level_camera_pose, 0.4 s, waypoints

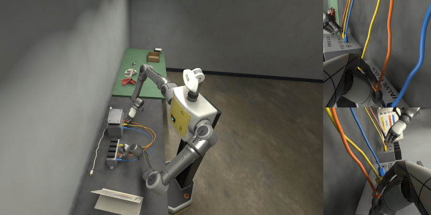R -235 1195 1133, -66 75 -11, 0 -14 -99, 2, tips 18 39 122, 19 66 123, 7 48 68, -11 46 60. L -222 1196 747, -71 66 -23, 7 -26 -96, 3, tips 18 -38 122, 19 -65 123, 7 -49 67, -11 -47 60. Base. Camera 2108, 7 65 75, 99 -10 0
R441799533434575489500486401002t500500500i500500500m500500500r500500500 L444799437429566477507474404003t500500500i500500500m500500500r500500500 B500500500

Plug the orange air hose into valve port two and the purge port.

R442799533434575489501486401000t504533482i507469479m500501499 L445799437429566477507474404000t504467481i507531479m500500499r500499499
